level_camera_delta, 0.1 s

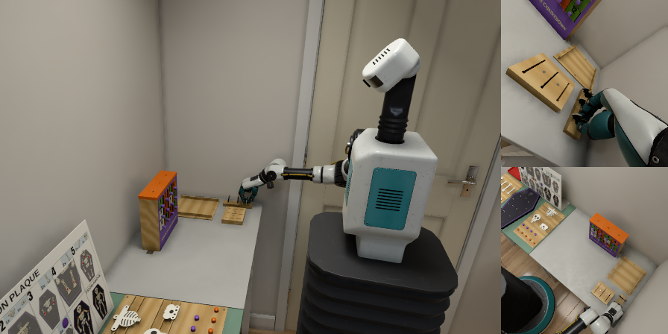R 28 795 1492, -9 98 18, -99 -11 10, 4, tips 15 38 125, 24 56 126, 6 57 125, -10 40 66, -22 39 60. Base. Camera 831, 2 39 92, 100 -5 0

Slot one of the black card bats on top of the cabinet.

R501494500500500500496t500502499i500495500m500495500r500500500l500500500
